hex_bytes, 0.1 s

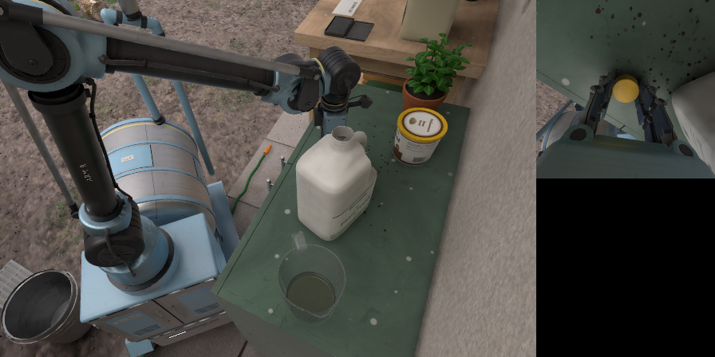R 106 687 604, 0 100 1, 2 1 -100, 45. Camera 712, -8 80 60, 100 9 0

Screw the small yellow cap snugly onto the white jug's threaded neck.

800800800800800800B4D
